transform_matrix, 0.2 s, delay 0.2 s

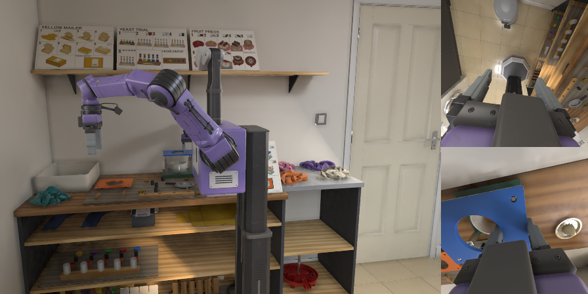R 82 -828 999, -1 -1 -100, -100 0 1, 51. L 499 97 1208, 0 0 -100, 0 -100 0, 94. Base. Camera 273 1319 1417, -18 -97 -17, -98 18 0
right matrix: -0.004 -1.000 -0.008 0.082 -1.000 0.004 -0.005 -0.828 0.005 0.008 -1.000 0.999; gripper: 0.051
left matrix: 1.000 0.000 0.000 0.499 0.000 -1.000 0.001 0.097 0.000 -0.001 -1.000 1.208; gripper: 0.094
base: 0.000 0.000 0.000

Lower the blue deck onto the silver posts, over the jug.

right matrix: -0.004 -1.000 -0.005 0.082 -1.000 0.004 -0.005 -0.828 0.005 0.005 -1.000 0.964; gripper: 0.042
left matrix: 1.000 0.000 0.001 0.499 0.000 -1.000 0.000 0.098 0.001 0.000 -1.000 1.208
base: 0.000 0.000 -0.001
